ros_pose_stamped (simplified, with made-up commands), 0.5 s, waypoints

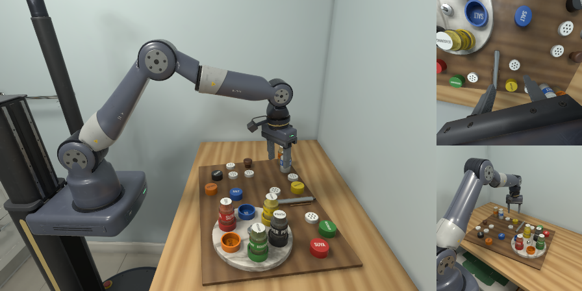R 656 92 160, 6 4 -100, -58 82 0, 59. Base. Camera 550 -625 556, -11 90 -43, 99 9 -6
pose: {position: {x: 0.6562, y: 0.0924, z: 0.1599}, orientation: {x: -0.302, y: 0.953, z: 0.009, w: 0.034}}
gripper: {position: 0.0591}
base: {forward: 0.0000, left: 0.0000, turn_left: 0.000}

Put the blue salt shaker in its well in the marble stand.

pose: {position: {x: 0.6930, y: 0.2140, z: 0.1528}, orientation: {x: -0.405, y: 0.913, z: 0.019, w: 0.045}}
base: {forward: -0.0001, left: -0.0001, turn_left: 0.000}
